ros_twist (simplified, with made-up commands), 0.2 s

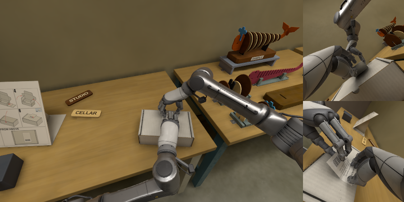R 613 -70 93, -3 1 -100, 2 100 1, 34, tips 14 25 134, 25 76 135, 7 75 135, -11 77 131. L 534 -65 114, 77 -1 -64, -64 11 -76, 16, tips 19 -49 131, 27 -82 135, 7 -81 135, -11 -47 60. Base. Head 2 44. Camera 134 3 641, 72 3 -70, 4 -100 0

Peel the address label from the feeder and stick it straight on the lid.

right_twist: {linear: {x: 0.000, y: 0.000, z: 0.000}, angular: {x: 0.00, y: 0.00, z: 0.00}}
right_gripper: {position: 0.036}
right_thumb: {thumb_x: 0.000, thumb_y: 0.000, thumb_z: 0.000}
right_index: {index_x: 0.000, index_y: 0.000, index_z: 0.000}
right_middle: {middle_x: 0.000, middle_y: 0.000, middle_z: 0.000}
right_ring: {ring_x: 0.000, ring_y: 0.000, ring_z: 0.000}
left_twist: {linear: {x: -0.009, y: -0.004, z: -0.001}, angular: {x: 0.00, y: 0.00, z: 0.00}}
left_gripper: {position: 0.014}
left_thumb: {thumb_x: 0.000, thumb_y: 0.000, thumb_z: 0.000}
left_index: {index_x: 0.000, index_y: 0.000, index_z: 0.000}
left_middle: {middle_x: 0.000, middle_y: 0.000, middle_z: 0.000}
left_ring: {ring_x: 0.000, ring_y: 0.000, ring_z: 0.000}
cmd_vel: {linear: {x: 0.000, y: 0.000}, angular: {z: 0.00}}
head: {pan: 0.00, tilt: 0.00}
